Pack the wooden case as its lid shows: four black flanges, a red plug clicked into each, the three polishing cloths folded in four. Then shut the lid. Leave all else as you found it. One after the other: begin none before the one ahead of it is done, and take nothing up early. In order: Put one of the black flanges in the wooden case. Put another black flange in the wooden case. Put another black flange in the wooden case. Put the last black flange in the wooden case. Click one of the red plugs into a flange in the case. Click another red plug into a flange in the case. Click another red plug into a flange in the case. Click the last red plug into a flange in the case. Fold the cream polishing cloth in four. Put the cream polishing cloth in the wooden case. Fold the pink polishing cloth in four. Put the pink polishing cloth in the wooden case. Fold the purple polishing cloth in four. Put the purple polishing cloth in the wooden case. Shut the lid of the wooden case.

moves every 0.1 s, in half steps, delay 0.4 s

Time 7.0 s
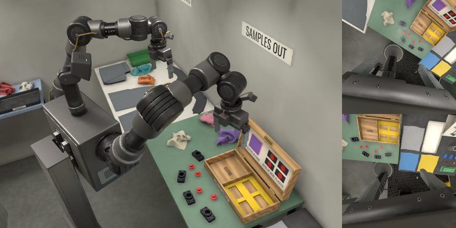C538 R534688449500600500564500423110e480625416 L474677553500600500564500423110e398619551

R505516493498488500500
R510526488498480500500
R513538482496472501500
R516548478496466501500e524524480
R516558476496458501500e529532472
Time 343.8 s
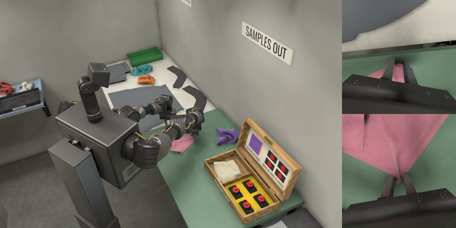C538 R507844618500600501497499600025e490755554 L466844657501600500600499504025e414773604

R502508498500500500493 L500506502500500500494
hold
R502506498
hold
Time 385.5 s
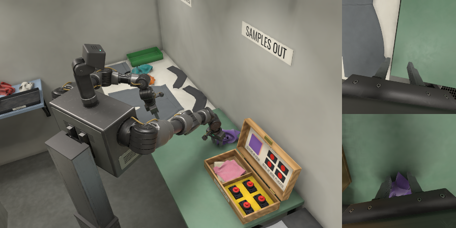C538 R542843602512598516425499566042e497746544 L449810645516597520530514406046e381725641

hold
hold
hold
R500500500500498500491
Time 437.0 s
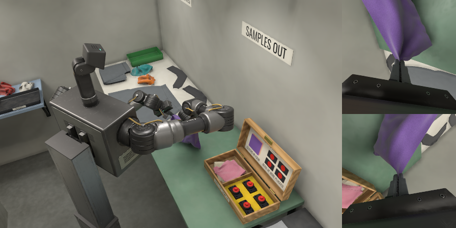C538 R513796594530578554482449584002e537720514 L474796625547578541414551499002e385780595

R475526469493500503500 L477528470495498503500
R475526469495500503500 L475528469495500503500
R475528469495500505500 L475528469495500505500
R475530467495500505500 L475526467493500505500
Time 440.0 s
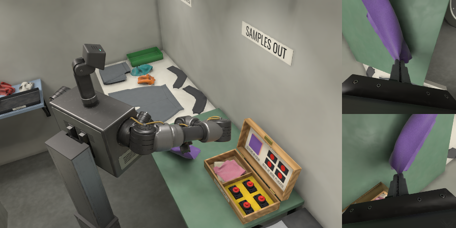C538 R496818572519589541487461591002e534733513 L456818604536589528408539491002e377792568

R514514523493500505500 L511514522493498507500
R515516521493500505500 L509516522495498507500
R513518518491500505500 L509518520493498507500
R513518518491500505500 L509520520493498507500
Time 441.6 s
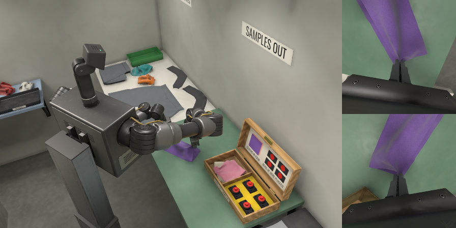C538 R506831589504598519489481598002e525735526 L465832619517598509404519481002e392782585

R508510503 L501510508497498506500
R506508501496500501500 L499508506499500504500
L497504504499500504500
L498502502500500502500
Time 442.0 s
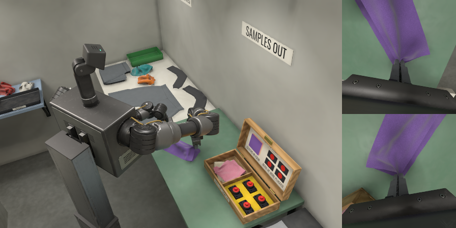C538 R508835591501599514489486598002e521736530 L466835621513599504403514480002e395779589

L498500502
hold
hold
R504502499498502498500 L498500502
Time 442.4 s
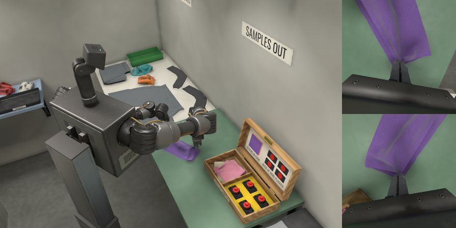C538 R508836591499599512489488599002e519737531 L466836622511599503403511480002e396777590

L499502504500500502500
R504502499496502499500 L501502506500502502500
R504504501496502499500 L503504509499502504500
R506506503494504499500 L504506511499504504500
R505506505494506499500 L506506513501504504500
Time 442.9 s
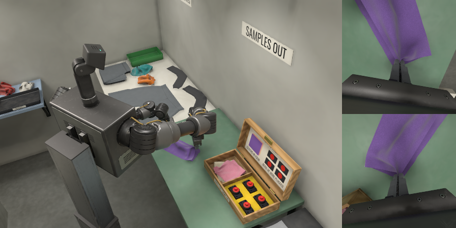C538 R508836591500599512490488599002e519737531 L466836622511599502403511480002e396777591

R506504503494506499500 L506504513501504504500
R504504503 L504504511499502504500
R504504501496502497500 L503502507
L502502502500502502500
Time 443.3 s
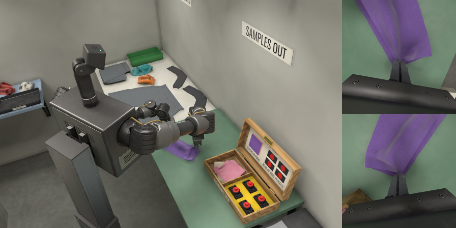C538 R509837592499600509492491599002e516737534 L468837624509600501402510482002e398774594

hold
hold
hold
R502500498498500500540 L498500500502500500540
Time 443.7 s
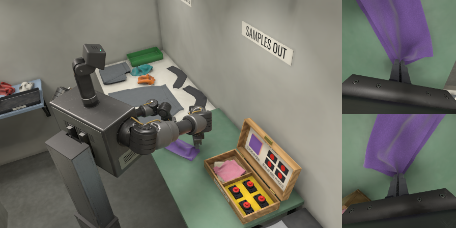C538 R509838593500600507494493600002e514738536 L469838625508600501402508484002e400772596

R502500498498500500540 L498500500502500500540
R500500498500500500540 L498500502500500502540
R498500498500500500540 L500498500500500500529
R500500498500500498527 L500498498500500500500
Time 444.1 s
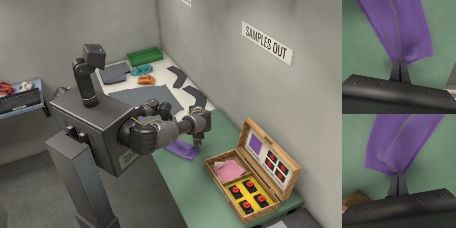C538 R509838593500600507494493600002e514738536 L469838625508600501402508484002e400772596

hold
R500500500500500500500
hold
R498500500
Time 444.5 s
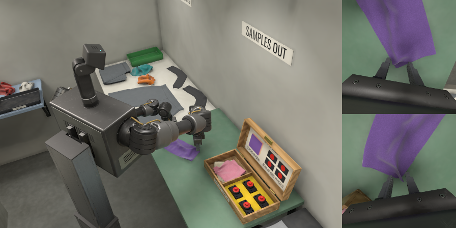C538 R510838593500600507494493600046e514738536 L469838626507600501402507484046e400772596

hold
hold
hold
L502500500e503484519
Le507472534
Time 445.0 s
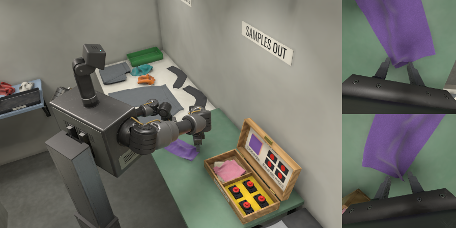C538 R510838593500600507494493600046e514738536 L469838625507600501402507484046e400772596

Le508466540
Le508466536
Le511464534
L498498500e511464532
Le511466530
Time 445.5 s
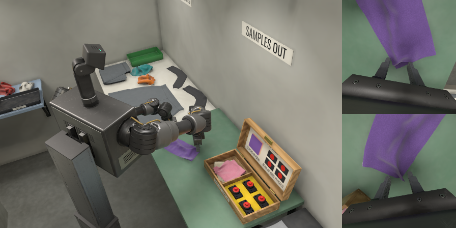C538 R510838593500600507494493600046e514738536 L469838625507600501402507484046e401767601

Le512466526
Le512466522
Le513466520
Le513468518
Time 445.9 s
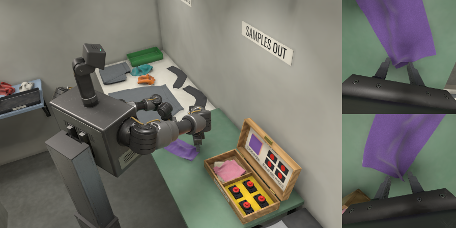C538 R510838593500600507494493600046e514738536 L469838625507600501402507484046e403760608

Le512470516
Le512470514
Le512470512
Le512470512
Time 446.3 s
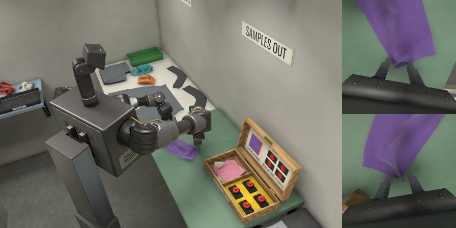C538 R510838593500600507494493600046e514738536 L469838626507600501402507484046e405754612

Le512470512
Le512470510
Le513470508
Le513468508
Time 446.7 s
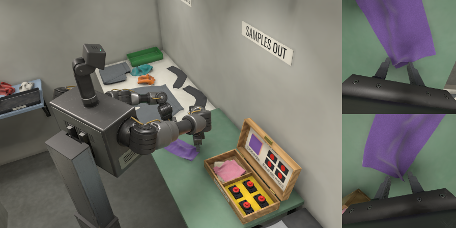C538 R510838593500600507494493600046e514738536 L469838626507600501402507484046e408748615

Le513470508
R500496500 L498496500
R500490500498498500500 L498490502e498484510
R498480502496494499500 L495480503502500498500e488480520
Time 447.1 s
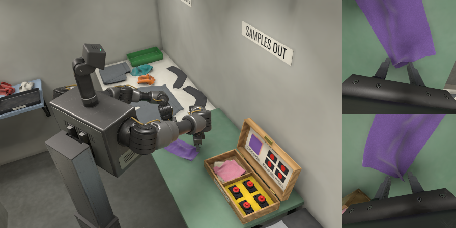C538 R510838593500600507494493600046e514738536 L469838626507600501402507484046e410742617

R494468501494492499500 L493466505505500497500
R492456501494488499500 L487454506505498495500
R486450502492482501500 L480444509505496495500
R479456505492476499500 L467444515503492492500
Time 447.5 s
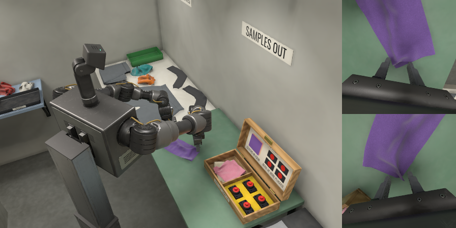C538 R510837593500600506493494600046e514736537 L469837626507600501402507484046e410737619

R468470509496472499500 L454448523502484490500
R464484512498470500500e485480520 L440456529502476490500
R459490513500468500500 L438458530500474490500
R459492513500468500500 L438460530500474490500
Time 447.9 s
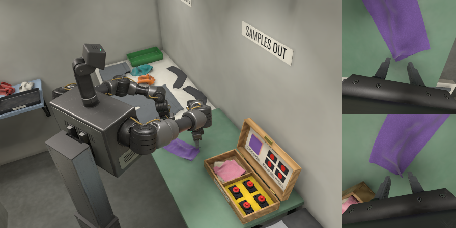C538 R507828593500600501483499598046e514730540 L466827627511599505402512482046e401732629

R459496513500468500500 L439464528500474490500
R457500515500468500500 L441468525500474490500
R455506515500468500500 L441472525498476489500
R453510516500468500500 L443476525496478489500
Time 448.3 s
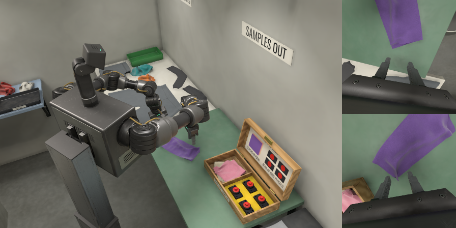C538 R500825596501600500462500592046e511727544 L454818633517598508408519467046e384729639

R455512515500468500500 L443478523495478491500
R459510513500470500500 L450482520495480491500
R466510511500476502500 L459486515497484493500
R476508508500484502500 L472490512499488496500
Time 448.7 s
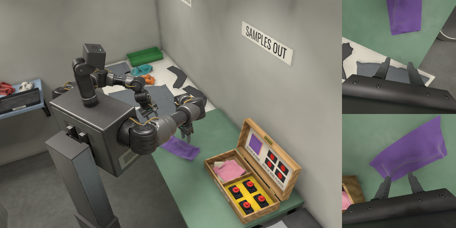C538 R491825599500600500441500581046e504727548 L441811638523597511417526451046e366727644

R485506506500490500500 L483492507499492496500
R493502503500494500500 L491496505
hold
hold
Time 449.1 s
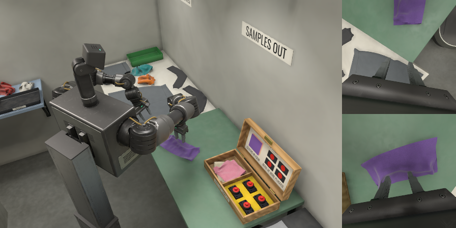C538 R483828602500600500427500568046e498728552 L432808642527595512426529440046e355726645

hold
R500502500
R498506500
R496514499
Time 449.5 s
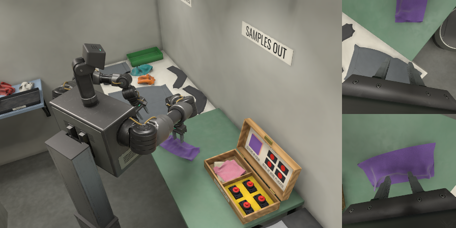C538 R482828602500600500424500565046e497728552 L430807643528595512428530438046e352726645

R498518500
R498526500
R496532499
R496536499
R498534500502498498500
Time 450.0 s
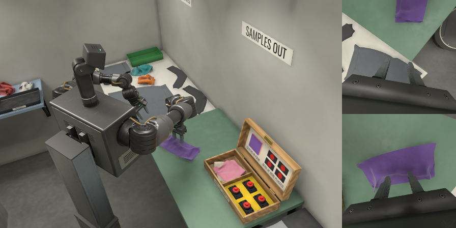C538 R481830602500600500424500565046e496730552 L430807643528595512428530438046e352726645

R496528499
R496522499
R498514502
R500510500
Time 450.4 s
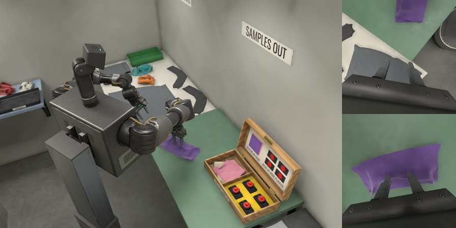C538 R481836602500600500424500565046e492734552 L430807643528595512428530438046e352726645

R500504500
hold
hold
hold
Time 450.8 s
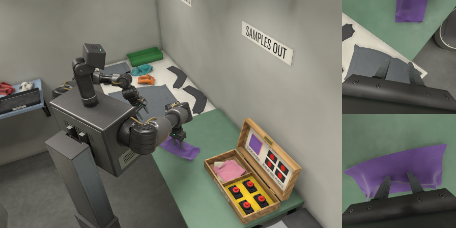C538 R480841602500600500424500565046e490737552 L430807643528595512428530438046e352726645

R500502500
hold
R500504500
R500504500
R500506500
hold
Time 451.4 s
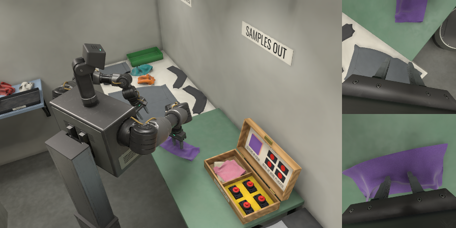C538 R480841602500600500424500565046e490737552 L430807643528595512428530438046e352726645

R500504498
R500504498
R500506498
R500506500
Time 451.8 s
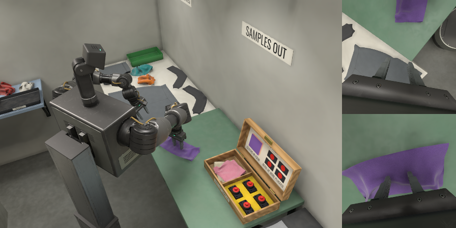C538 R480842602500600500424500565046e489738552 L430807643528595512428530438046e352726645

hold
R498504500500500500490
R500504500500500500490
R500504500500500500490
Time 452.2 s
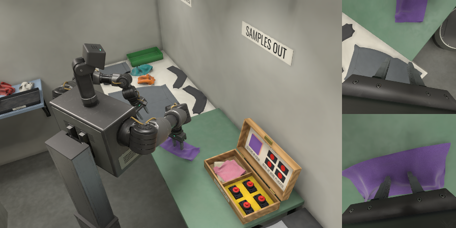C538 R480843602500600500424500565046e488739552 L430807643528595512428530438046e352726645

hold
R500504498500500500504
hold
R500506498500500500496
